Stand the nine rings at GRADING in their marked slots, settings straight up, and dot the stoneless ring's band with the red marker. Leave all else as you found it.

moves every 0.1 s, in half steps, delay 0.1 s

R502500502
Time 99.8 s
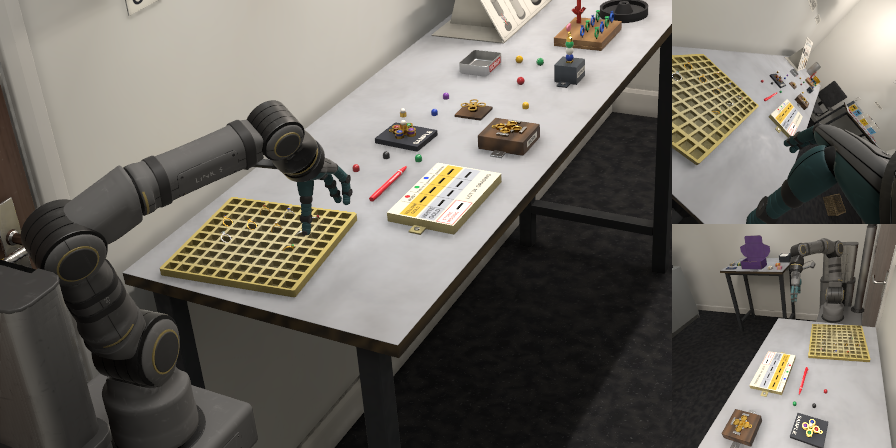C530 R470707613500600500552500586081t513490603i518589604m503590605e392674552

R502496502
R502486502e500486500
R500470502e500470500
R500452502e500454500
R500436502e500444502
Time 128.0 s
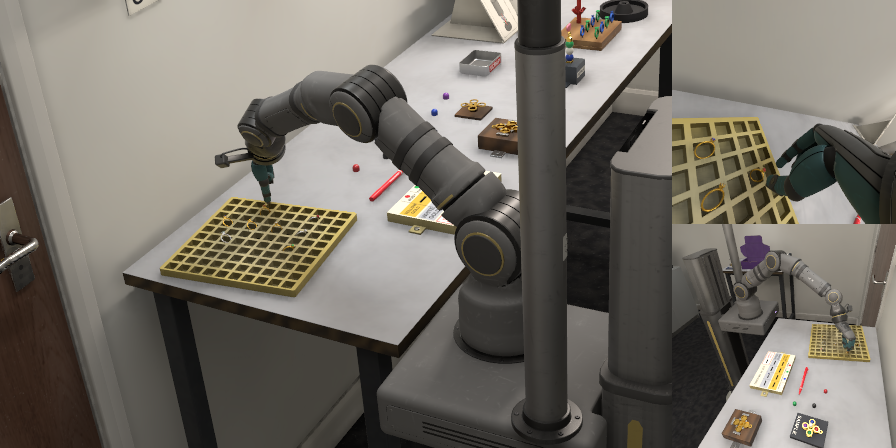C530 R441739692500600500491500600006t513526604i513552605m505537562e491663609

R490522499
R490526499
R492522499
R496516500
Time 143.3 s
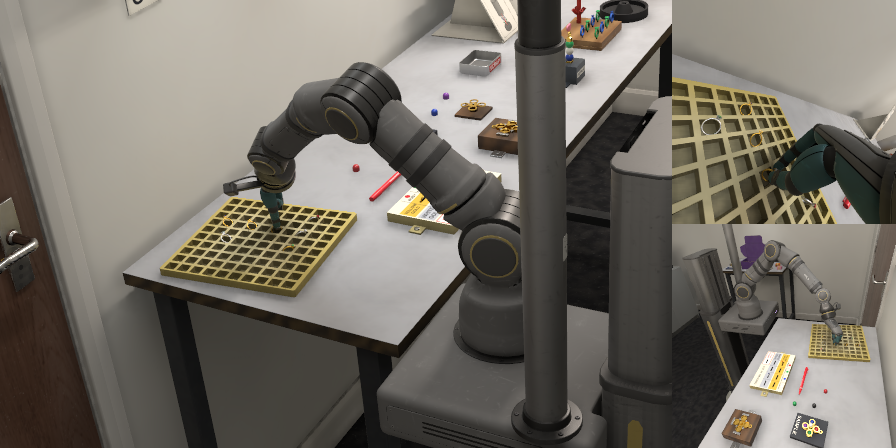C530 R445743675500600500491500600000t513531604i514546606m505537561e489656595

R504458501500498500500
R521446505504492503500
R542442513511484509500
R567454520516474514500
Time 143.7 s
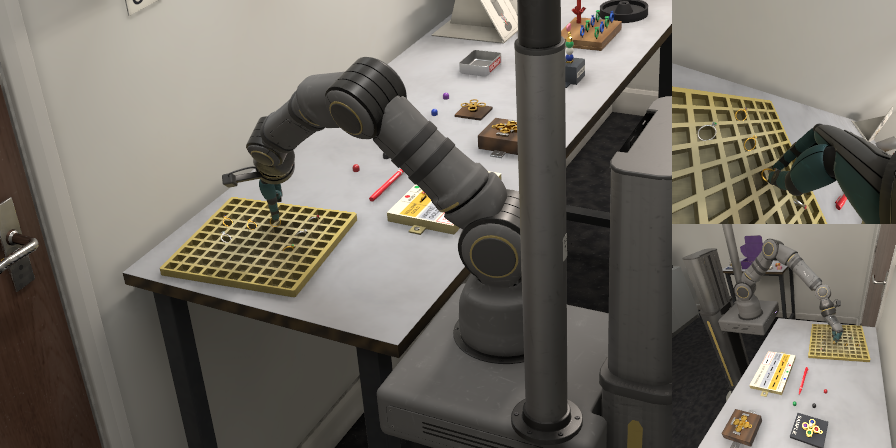C530 R445738675500600500490500599000t513531604i514546606m505537561e491653594

R584472524520466518500
R594490525523462519500
R596498524525460521500
R598502524525460521500
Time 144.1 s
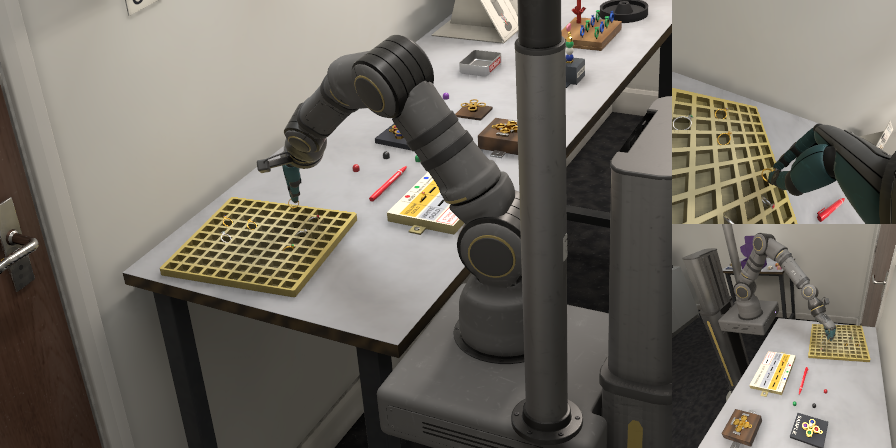C530 R456733679491599509476489596000t513531604i514546606m505537561e502646594

R598500526525460521500
R598500526525460523500e574492541
R594500525525460523500
R587502522521462522500
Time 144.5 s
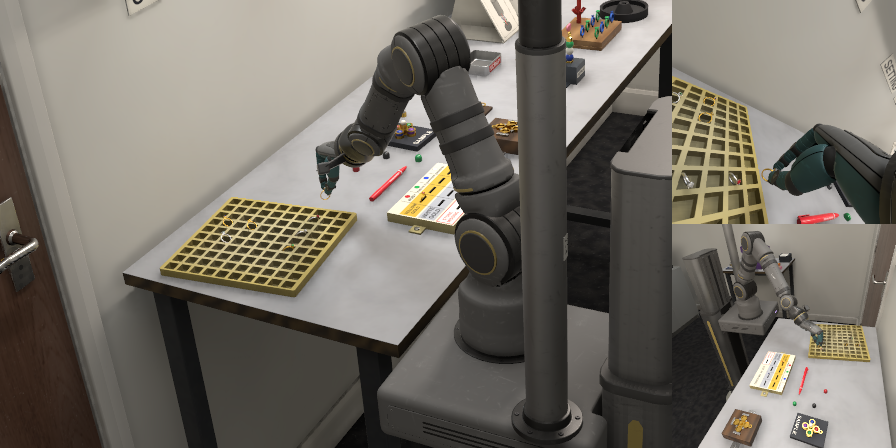C530 R470733684478596518459474587000t513531604i514546606m505537561e515643599

R579504519518466518500
R556504511512476513500
hold
hold
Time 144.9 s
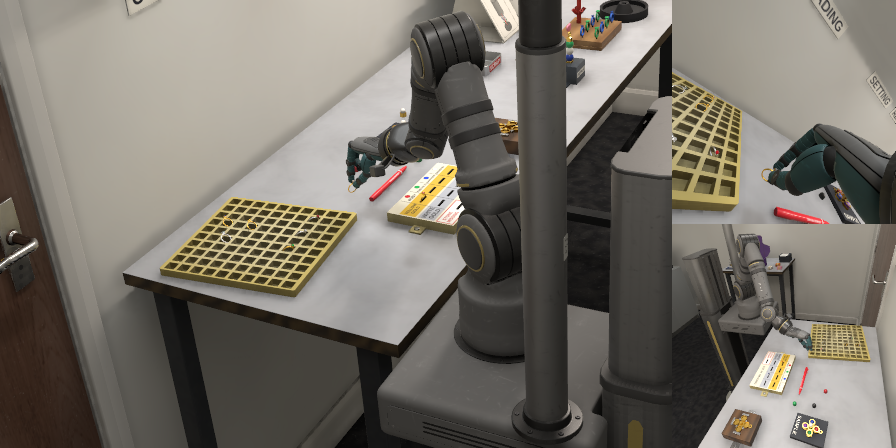C530 R482733687464590523447460574000t513531604i514546606m505537561e520645606

hold
hold
R500500502
hold
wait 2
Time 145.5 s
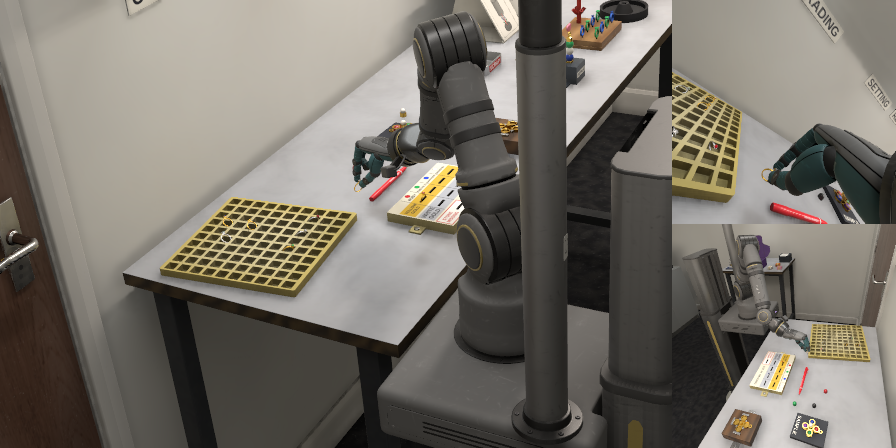C530 R483733687463590523446459573000t513531604i514546606m505537561e520645606

hold
R520500512501494496500
R541502525501488492500
R574504543502480486500
R598506557504474481500
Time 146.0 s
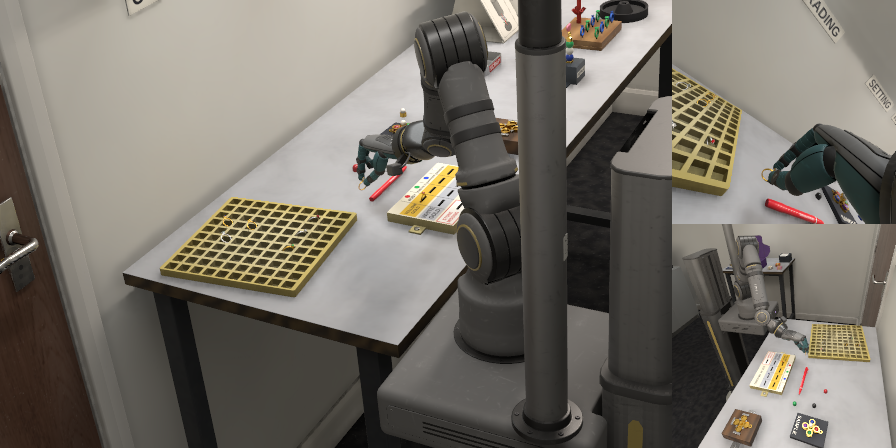C530 R486733689464590522443460571000t513531604i514546606m505537561e521645607

R615506564504470479500
R623508567503468477500
R625508567503468477500
R623510565503468477500
